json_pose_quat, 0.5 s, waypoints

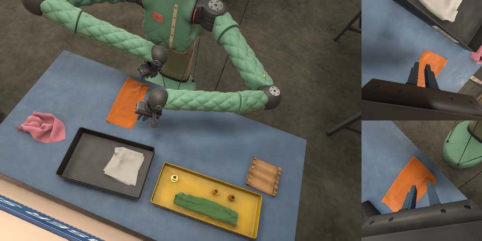R 495 22 114, 2 -38 -93, -83 51 -22, 26. L 716 108 104, 11 -38 -92, 29 -87 39, 16. Base. Camera 1150 372 1089, -45 -8 -89, -35 93 9
{"right": {"position": [0.495, 0.022, 0.114], "rotation": [0.084, 0.461, -0.866, 0.174], "gripper": 0.026}, "left": {"position": [0.716, 0.108, 0.104], "rotation": [0.200, 0.967, 0.155, 0.023], "gripper": 0.016}, "base": [0.000, 0.000, 0.000]}

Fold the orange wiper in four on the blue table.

{"right": {"position": [0.503, 0.000, 0.143], "rotation": [0.051, 0.417, -0.900, 0.115]}, "left": {"position": [0.702, 0.121, 0.133], "rotation": [0.119, 0.967, 0.223, -0.026]}}
